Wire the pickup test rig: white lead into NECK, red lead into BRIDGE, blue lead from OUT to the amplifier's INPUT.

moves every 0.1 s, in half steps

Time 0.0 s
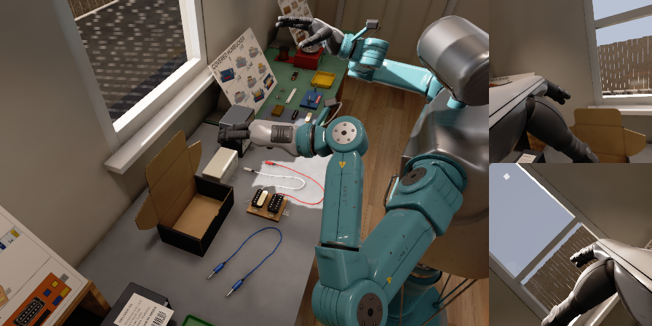C543 R529580457410488458460484590096t515488623i521606624m504606625e601631510 L500611387454570555588542519096t515512623i521394624m504394625e541633307

hold
B501495504
B503482513
B505467523
B507458528
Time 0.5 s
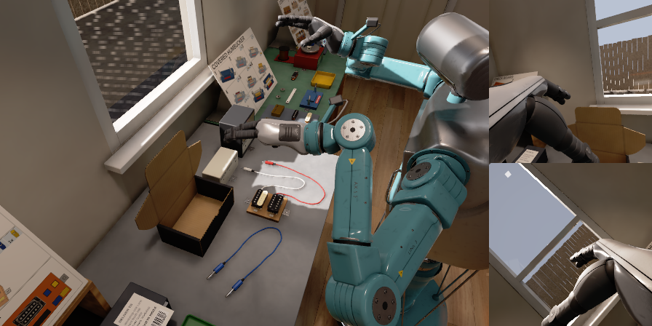C543 R530580460412488454456484588096t515488623i521606624m504606625e600631515 L505611389452570553587542523096t515512623i521394624m504394625e548633310

B507460526
B505472519
B502489508
hold
hold
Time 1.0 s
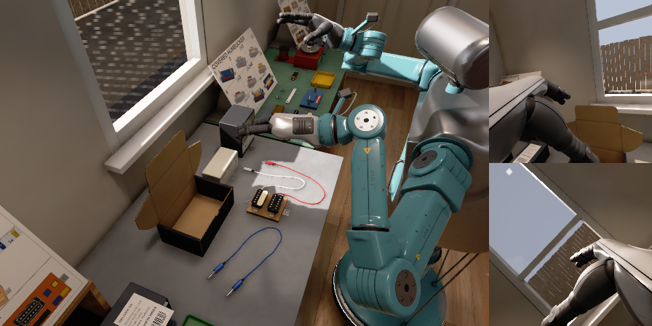C543 R531580463414488450452484586096t515488623i521606624m504606625e599631524 L509611391449570551586542528096t515512623i521394624m504394625e558633316

hold
hold
hold
hold
hold
hold
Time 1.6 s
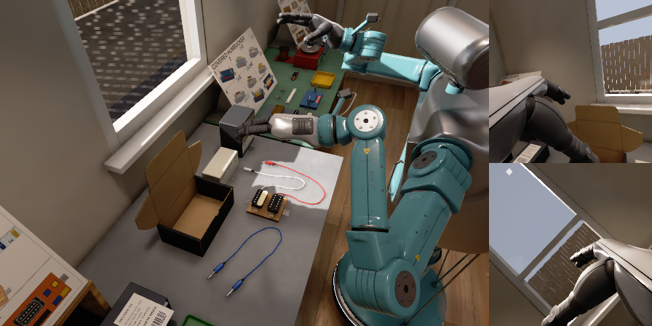C543 R531580464414488450452484586096t515488623i521606624m504606625e598631523 L509611392450570551586542527096t515512623i521394624m504394625e558633315

Lm500502500
Li498500500m500519499
Li496500500m500544485
Li495500500m501554462
Lm502540457
